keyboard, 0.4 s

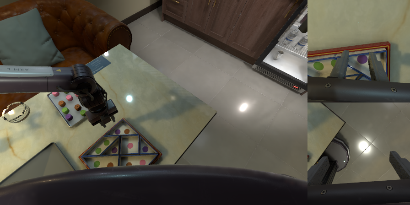R 427 212 344, 0 100 1, 100 0 3, 110. L -204 620 270, 1 100 0, 83 0 56, 35. Base. Camera 696, 0 86 52, 100 0 0

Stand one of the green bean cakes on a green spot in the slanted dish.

R> a1 L> a97 f2 w48 e8
